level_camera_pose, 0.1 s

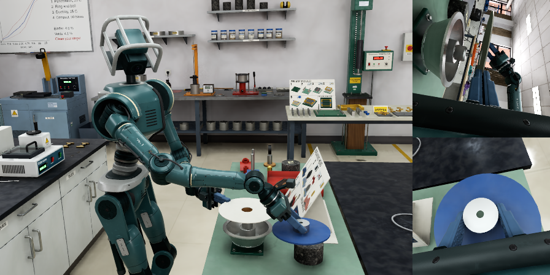R 286 620 1238, 71 71 -6, -9 0 -100, 53. L 60 651 1520, 67 2 -74, 0 -100 -2, 1. Base. Camera 1564, -1 25 97, 100 3 0
R571655559571571494491500400053 L515663630567502426500400498001 B500500500

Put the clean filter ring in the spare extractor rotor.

R571655560571570494491500400043 L515663629565502424500400498000
